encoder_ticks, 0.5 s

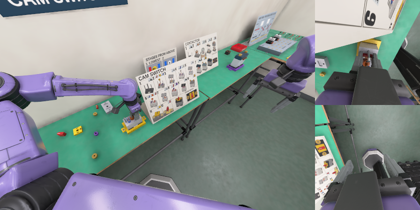R joints 149 60 44 97 77 118 -153, 480 -360 258, 0 0 -100, -64 -76 0, 94. L joints 125 49 50 118 -51 -83 37, 440 195 77, 0 0 -100, -71 -71 0, 29. Torso joints 725. Base. Camera 125 12 586, 63 10 -77, 16 -99 0
3745,2729,2552,3149,2923,3387,311,94,3473,2603,2617,3392,1467,1107,2474,29,725,0,0,2048

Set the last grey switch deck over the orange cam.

3745,2729,2552,3149,2923,3388,311,94,3484,2604,2619,3392,1480,1098,2474,44,725,0,0,2048
